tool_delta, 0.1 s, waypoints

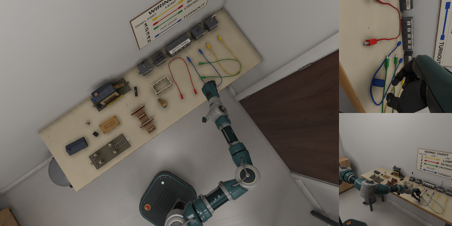R 240 1223 277, 47 72 52, -72 -3 69, 7, tips 16 31 122, 16 62 123, 6 43 73, -10 40 65, -22 39 59. Base. Camera 1277, 0 99 10, 100 0 0

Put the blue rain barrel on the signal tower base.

R500500500499499500504t499493502i499508502m500499501r500500501l500500501 B500499500
